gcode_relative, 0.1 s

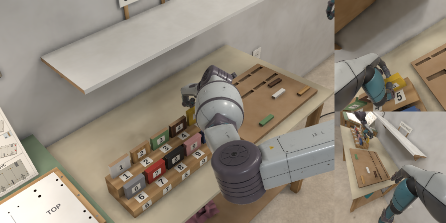R 508 -531 1081, 0 0 -100, 83 55 0, 119, tips 21 -14 152, 30 130 154, 6 130 155. L 787 208 896, 4 -1 -100, -100 5 -4, 3, tips 24 -41 132, 28 -74 135, 9 -55 79. Base. Camera 98 1066 1824, 53 -55 -64, -75 -66 -7

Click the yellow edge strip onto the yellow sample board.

T2 G91 G1 X0.2 Y0.2 Z0.5 A0.0 B0.0 C0.0 S0.0
